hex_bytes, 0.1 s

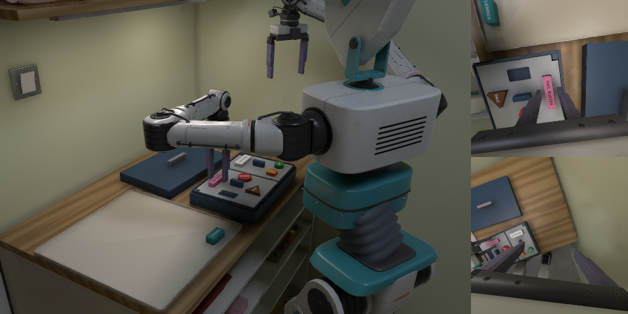R 189 377 1525, 0 100 0, 86 0 52, 128. L -44 655 1247, 0 100 0, -88 0 47, 42. Base. Camera 1523, 1 42 91, 100 -2 0

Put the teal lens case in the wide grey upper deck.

80080080080080080000082F7F076C80A7C9801AB7800800800
